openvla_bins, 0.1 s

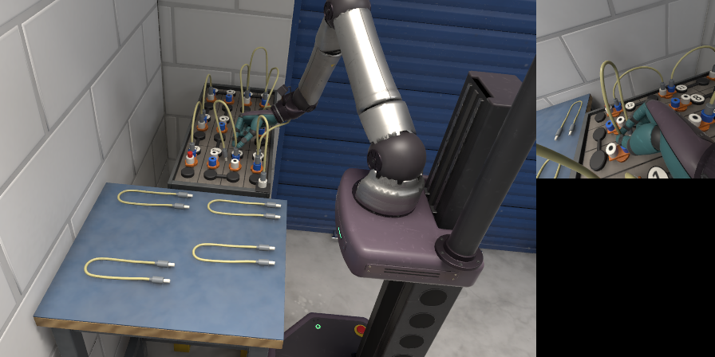R -88 -102 1300, -47 87 -15, -84 -39 39, 0, tips 18 39 125, 17 56 126, 7 45 63, -10 42 57, -22 41 51. Base. Camera 792, 9 -79 -61

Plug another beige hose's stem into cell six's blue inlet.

128 124 131 133 127 123 8 127 120 129 126 136 129 128 129 128 127 129 131 128 128 128 128 128 128
